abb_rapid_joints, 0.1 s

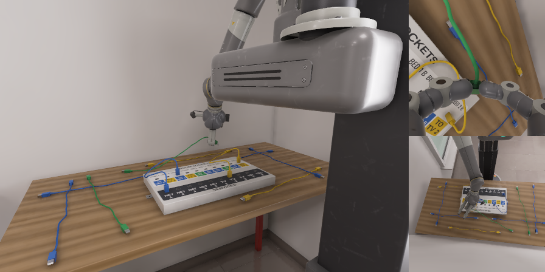R joints 33 57 23 112 57 -32 -29, 646 -163 142, 45 -23 -86, 66 -57 49, 7, tips 0 -18 159, 30 107 170, 0 13 160, -30 106 170. Torso joints 970. Base. Camera -217 405 404, 83 -50 -23, -52 -85 -1
MoveAbsJ [32.5,57.4,23.2,111.6,57.2,-32.2,-29.1], vmax, fine, tool0;
g_MoveTo 7.1;
Set_thumb [0.0,-17.8,158.5];
Set_index [30.3,106.7,170.0];
Set_middle [0.0,12.6,160.5];
Set_ring [-30.3,106.4,170.4];
Set_torso [969.7];
Set_base [0.0,0.0,0.0];

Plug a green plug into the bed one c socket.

MoveAbsJ [43.1,59.8,30.9,117.8,45.0,-39.5,-13.9], vmax, fine, tool0;
g_MoveTo 0.0;
Set_thumb [0.0,-4.8,150.5];
Set_index [30.3,103.7,172.0];
Set_middle [0.0,-7.4,147.5];
Set_ring [-30.3,104.4,171.4];
